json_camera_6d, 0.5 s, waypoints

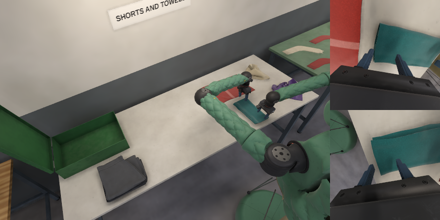R 766 32 1521, 5 58 82, -49 -70 52, 62. L 670 -108 1659, 16 74 66, 40 56 -72, 62. Base. Camera 1317, -11 -66 -75
{"right": {"position": [0.766, 0.032, 1.521], "rotation": [-0.872, 0.422, -0.247, -0.487, -0.700, 0.523], "gripper": 0.062}, "left": {"position": [0.670, -0.108, 1.659], "rotation": [0.901, -0.381, 0.208, 0.404, 0.560, -0.724], "gripper": 0.062}, "base": [0.000, 0.000, 0.000]}

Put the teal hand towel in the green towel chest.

{"right": {"position": [0.771, 0.067, 1.562], "rotation": [-0.887, 0.404, -0.224, -0.460, -0.716, 0.525], "gripper": 0.062}, "left": {"position": [0.677, -0.072, 1.698], "rotation": [0.890, -0.396, 0.227, 0.427, 0.546, -0.721], "gripper": 0.062}, "base": [0.000, 0.000, 0.000]}
